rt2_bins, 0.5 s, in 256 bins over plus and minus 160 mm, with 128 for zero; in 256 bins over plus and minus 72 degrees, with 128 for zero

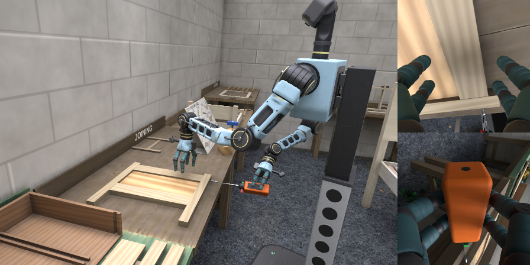R 189 162 789, -3 83 -56, -18 54 82, 34, tips 18 -23 129, 19 27 131, -19 27 131, -19 -23 129. L 504 283 851, -2 6 -100, 8 -99 -7, 79, tips 18 48 131, 19 -48 131, -19 -48 131, -19 48 131. Base. Camera -151 1181 1376, 52 -80 -31, -83 -56 4

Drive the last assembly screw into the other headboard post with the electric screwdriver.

0 128 128 128 128 128 128 211 128 128 128 128 128 128 128 128 128 128 128 128 134 130 93 128 128 143 73 128 128 128 128 128 128 128 128 128 128 128 128 128 128 128
